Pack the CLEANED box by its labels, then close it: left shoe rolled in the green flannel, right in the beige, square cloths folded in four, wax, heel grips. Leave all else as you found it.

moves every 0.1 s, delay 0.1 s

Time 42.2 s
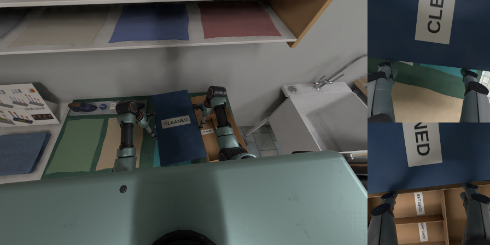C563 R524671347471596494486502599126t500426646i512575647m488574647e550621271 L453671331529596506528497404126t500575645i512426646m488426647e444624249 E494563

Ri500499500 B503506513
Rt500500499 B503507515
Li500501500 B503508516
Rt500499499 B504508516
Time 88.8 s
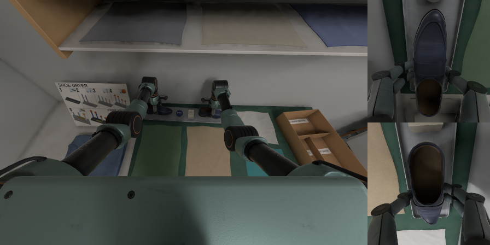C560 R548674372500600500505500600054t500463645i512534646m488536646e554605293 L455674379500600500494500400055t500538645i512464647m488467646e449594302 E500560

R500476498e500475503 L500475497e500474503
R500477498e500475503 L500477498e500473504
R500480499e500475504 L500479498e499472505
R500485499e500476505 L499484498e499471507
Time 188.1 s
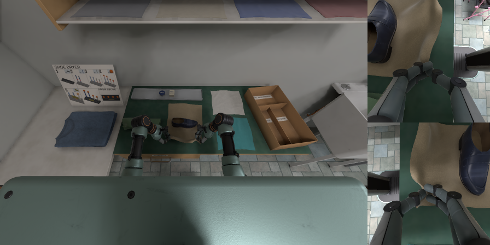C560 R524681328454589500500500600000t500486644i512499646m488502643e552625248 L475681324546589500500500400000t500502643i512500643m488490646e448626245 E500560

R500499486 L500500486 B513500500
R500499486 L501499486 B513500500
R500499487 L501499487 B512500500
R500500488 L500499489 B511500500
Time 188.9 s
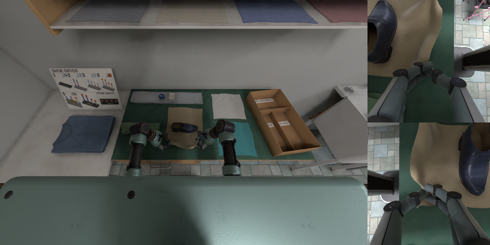C560 R524681319454589500500500600000t500486644i512499646m488502643e551626239 L475681315546589500500500400000t500502643i512500643m488490646e449626235 E500560

R500499493 L500499495 B505500500
R500499495 L500499496 B504500500
R500499496 L500499496
L500499497 B501500500
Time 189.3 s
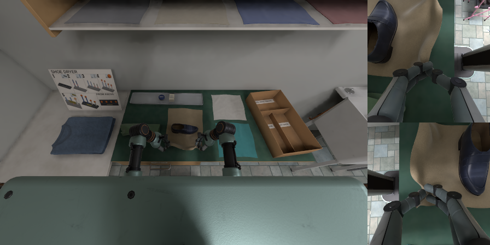C560 R524681316454589500500500600000t500486644i512499646m488502643e550626237 L475680313546589500500500400000t500502643i512500643m488490646e450626234 E500560

hold
hold
L500500499
hold
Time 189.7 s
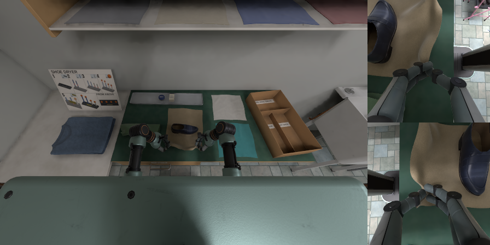C560 R524681316454589500500500600000t500486644i512499646m488502643e550626237 L475680313546589500500500400000t500502643i512500643m488490646e450626234 E500560

hold
R500499499 L500499499
hold
hold
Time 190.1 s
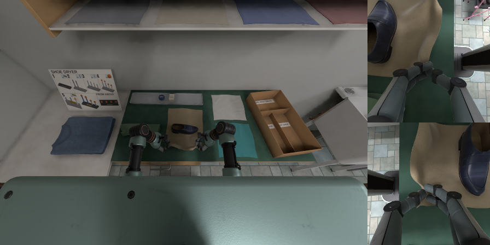C560 R524681316454589500500500600000t500486644i512499646m488502643e550626237 L475681313546589500500500400000t500502643i512500643m488490646e450626233 E500560

hold
hold
hold
hold
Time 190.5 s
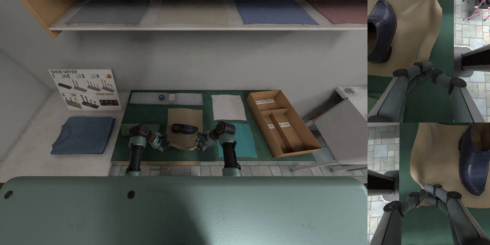C560 R524681316454589500500500600000t500486644i512499646m488502643e550626237 L475681313546589500500500400000t500502643i512500643m488490646e450626233 E500560

hold
hold
hold
hold
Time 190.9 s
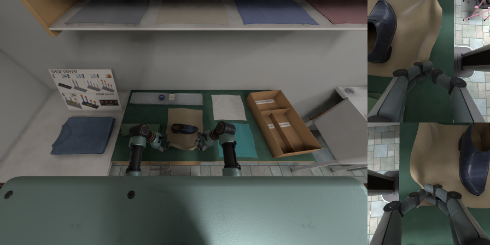C560 R524681316454589500500500600000t500486644i512499646m488502643e550626237 L475681313546589500500500400000t500502643i512500643m488490646e450626233 E500560

hold
hold
hold
hold
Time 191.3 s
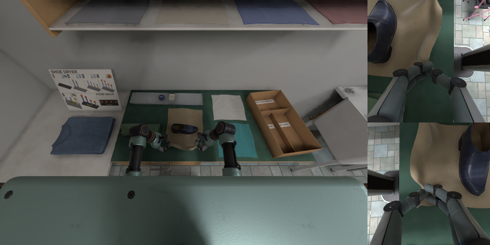C560 R524681316454589500500500600000t500486644i512499646m488502643e550626237 L475681313546589500500500400000t500502643i512500643m488490646e450626233 E500560

R500497501 L500497501
R501495504 L499495504
R501493507 L499492508
R501491509 L498491510
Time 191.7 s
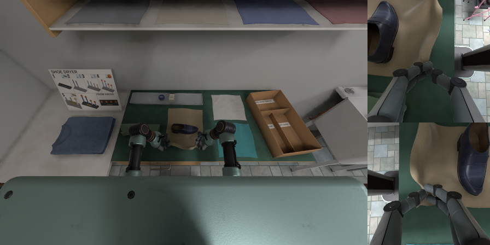C560 R524680318454589500500500600000t500486644i512499646m488501643e550626238 L475679314546589500500500400000t500502643i512500643m488490646e450626234 E500560

R501489511 L498488513
R501488512 L498487514
R501488513 L499486515
R501488514 L498487516
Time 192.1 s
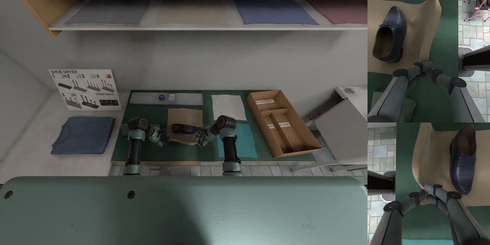C560 R524676322454589500500500600000t500486644i512499646m488501643e551626242 L474675320546589500500500400000t500502643i512500643m488490646e449626240 E500560

R501488516499500500500 L498488518499500500500
R501490517498500500500 L498490518498500499500
R501492518497500500500 L499491518498500499500
R501493520497500500500 L499492519497500500500
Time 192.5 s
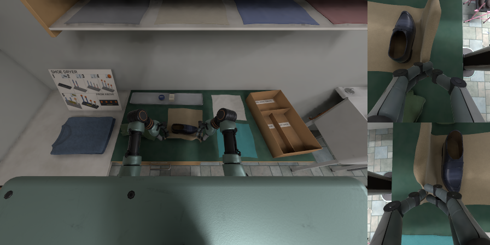C560 R525672329454589498500502600000t500486644i512499646m488501643e552625250 L474671328546589498500498400000t500502643i512500643m488490646e447626248 E500560

R500494520497500500500 L500494519497500501500
R500495520497500500500 L500494520497500500500
R500496520497500499500 L500495520497500500500
R501498519497500499500 L499497520496500501500
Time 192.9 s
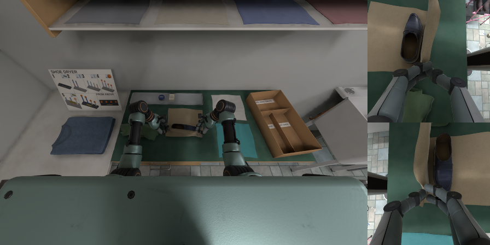C560 R525670338454588494500507600000t500486644i512499646m488501643e553623260 L473668336546588494500493400000t500502643i512500643m488490646e446624258 E500560

R500499520496500499500 L500500521496500501500
R500502520496500499500 L500501521496500501500
R500503520496500499500 L500502520497500501500
R500505518496500499500 L500503520497500502500
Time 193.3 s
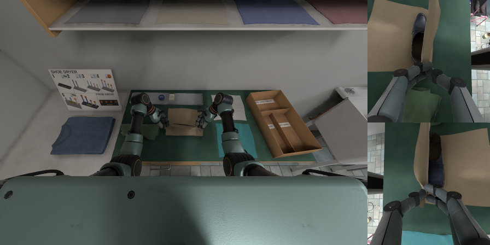C560 R525671346455589489500513599000t500486644i512499646m488501643e553619271 L473669344545589489500487401000t500502643i512500643m488490646e446620270 E500560

R500506517496500498500 L500505518496500502500
R500508516497500498500 L501506517496500502500
R499510515497500498500 L500508515496500501500
R500512514496500498500 L501508513496500501500
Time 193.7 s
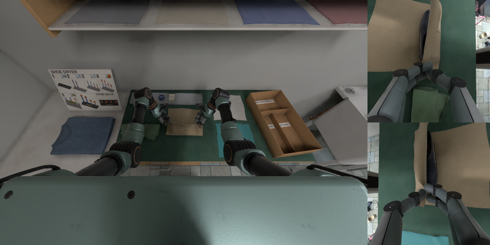C560 R524674353457589483500518598000t500486644i512499646m488501643e554613282 L473671352543589483500481402000t500502643i512500643m488490646e446614281 E500560

R499512512496500499500 L500508512497500502500
R500511510497500499500 L500507510498500502500
R500508506498500499500 L500506506498500501500
R500504504 L500504503
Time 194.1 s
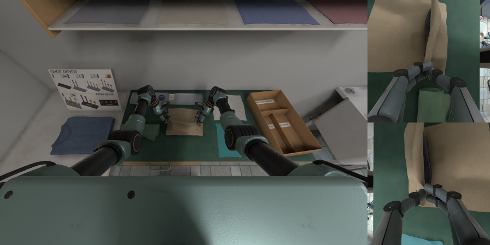C560 R524679358459588478500524597000t500486644i512499646m488501643e554603294 L473675357541589479500477403000t500502643i512500643m488490646e446607290 E500560

R500501501 L500501501
hold
hold
hold
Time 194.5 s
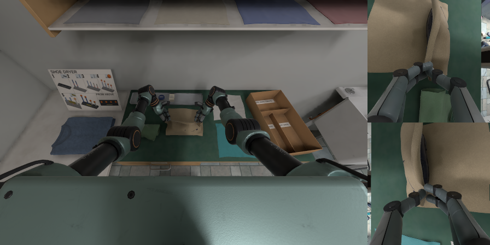C560 R524680359459588478500524597000t500486644i512499646m488501643e554599298 L474676358541588478501476403000t500502643i512500643m488490646e446604293 E500560

hold
hold
R500499497
hold
hold
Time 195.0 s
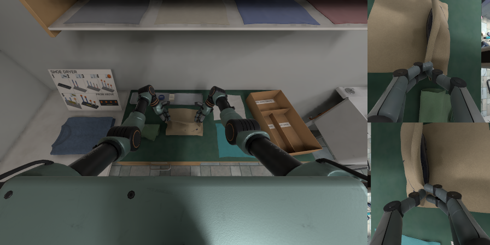C560 R524681359459588478500524597000t500486644i512499646m488501643e554599298 L474676358541588478501476403000t500502643i512500643m488490646e446604293 E500560

hold
hold
R500499499 L500499499
R500499500501500500500 L500500500
R501500501502500500500 L500501502
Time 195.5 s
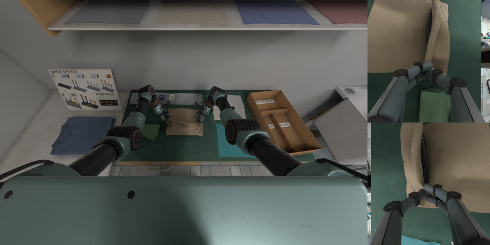C560 R524681359459589478500524597000t500486644i512499646m488501643e554599298 L474676358541588478501476403000t500502643i512500643m488490646e446604293 E500560

R501502501502500500500 L500502503501500500500
R500503502503500500500 L500502504502500500500
R500503502504500500500 L500504503502500500500
R500505501504500500500 L500505503502500501500
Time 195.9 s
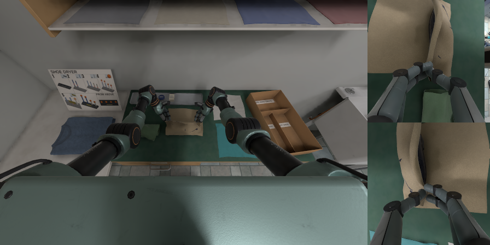C560 R524682361459589481500521598000t500486644i512499646m488501643e554598299 L474678360541589479500477403000t500502643i512500643m488490646e446602295 E500560

R500505501503500499500 L500505502502500501500
R500504501503500499500 L501504502502500500500
R499504500503500500500 L501504501
R499503499 L500502500501500500500
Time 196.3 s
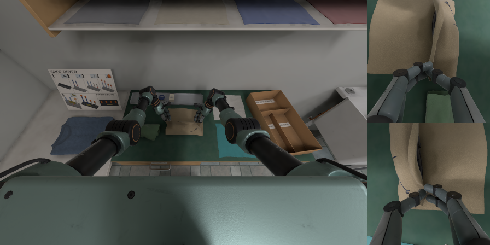C560 R524685362460590485500517599000t500486644i512499646m488501643e554598299 L474681361541589481500479402000t500502643i512500643m488490646e446600297 E500560

R500501499501500500500 L500501500
R500500499501500500500 L500500498501500500500
hold
L500499497
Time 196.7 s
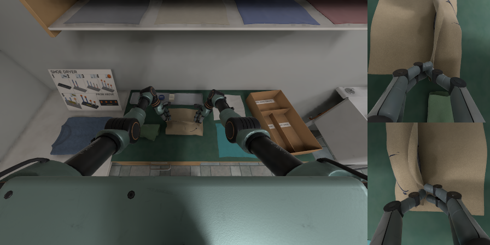C560 R524686363459590486500515599000t500486644i512499646m488501643e554598299 L474681362541589482500480402000t500502643i512500643m488490646e446598298 E500560

hold
hold
R501498498
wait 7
Rm500490495 Lt500483489
Rt500513494i500492495m500497498 Lt500491494i500503498m500511495
Rt500500499i500510499m500511502 Lt500508501i500489502m500498499
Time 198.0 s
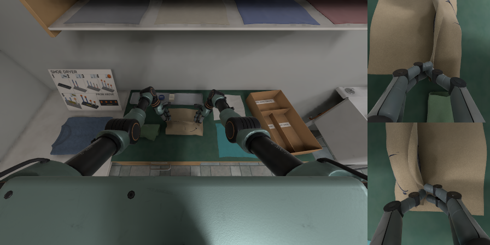C560 R524686363459590486500515599000t500486644i512499646m488502643e554597299 L474682362541589482500480402000t500502643i512500643m488490646e446599298 E500560

Rt500491502i500521501m500520503 Lt500518503i500484503m500488501
Rt500488502i500524501m500520503 Lt500521503i500483503m500486501
Lt500517502i500485502
Rt500496501i500508501m500506501 L500498498t500508501m500495500
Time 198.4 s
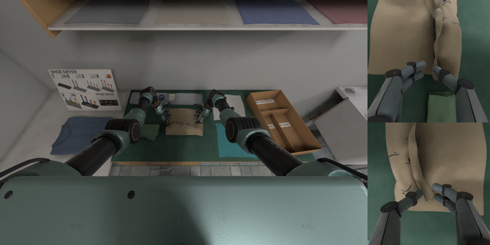C560 R524686363459590486500515599024t500478645i512518646m488520646e554597299 L474682362541589482500480402020t500519645i512484646m488480647e446599298 E500560

hold
hold
Li500499500
R500498497
